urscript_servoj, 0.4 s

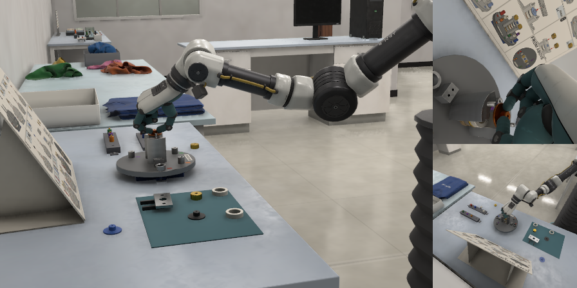R joints 36 33 72 14 -67 -18, 580 -556 96, 0 -41 -91, 100 0 0, 2, tips 17 34 106, 18 57 107, 7 44 64, -10 43 57, -22 42 52. Torso joints 327. Base. Camera 746 770 407, -23 -94 -25, -97 24 -2
servoj([0.6276, 0.5745, 1.2614, 0.2526, -1.1658, -0.3056])
rq_move(250)
set_thumb([0.017, 0.034, 0.106])
set_index([0.018, 0.057, 0.107])
set_middle([0.007, 0.044, 0.064])
set_ring([-0.010, 0.043, 0.057])
set_little([-0.022, 0.042, 0.052])
set_torso([0.327])
set_base([0.000, 0.000, 0.0000])

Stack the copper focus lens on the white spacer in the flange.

servoj([0.6200, 0.5672, 1.2541, 0.2415, -1.1450, -0.3023])
rq_move(254)
set_thumb([0.018, 0.037, 0.104])
set_index([0.018, 0.054, 0.105])
set_middle([0.007, 0.045, 0.064])
set_little([-0.021, 0.042, 0.052])
